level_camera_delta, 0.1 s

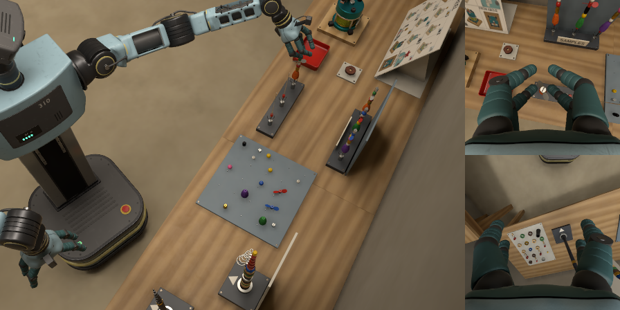R -373 1107 292, 0 100 0, 75 0 66, 112, tips 19 -66 131, 19 66 131, -19 66 131, -19 -66 131. L 306 1223 1050, 63 74 -22, -33 0 -94, 16, tips 19 16 131, 19 -16 131, -19 -16 131, -19 16 131. Base. Camera 2239, 4 88 46, 100 -5 0

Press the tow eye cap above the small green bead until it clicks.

R500500500 L500497498500504500499t500500500i500500500m500500500r500500500 B500500500
